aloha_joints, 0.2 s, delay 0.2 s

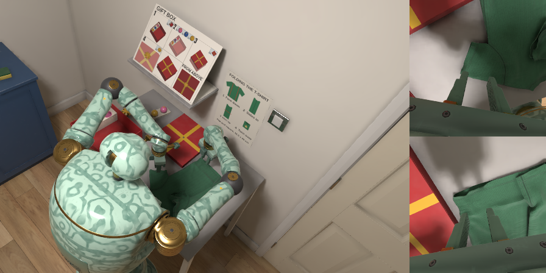R joints 102 14 -100 68 124 -96 99, 596 -73 861, 0 1 -100, -27 -96 -1, 31. L joints 122 21 -119 120 -103 73 -150, 397 71 871, -1 -1 -100, -67 -74 1, 34. Torso joints 241. Base. Camera -224 -417 2097, 58 27 -77, 59 -79 16
[2.137, 0.366, -2.081, 2.101, -1.801, 1.270, -2.611, 0.31, 1.784, 0.240, -1.749, 1.186, 2.156, -1.680, 1.726, 0.29, 0.241, 0.000, 0.000, 0.000]

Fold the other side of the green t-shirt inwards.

[2.137, 0.364, -2.081, 2.099, -1.801, 1.271, -2.611, 0.31, 1.784, 0.242, -1.748, 1.188, 2.155, -1.678, 1.725, 0.29, 0.241, 0.000, 0.001, 0.050]
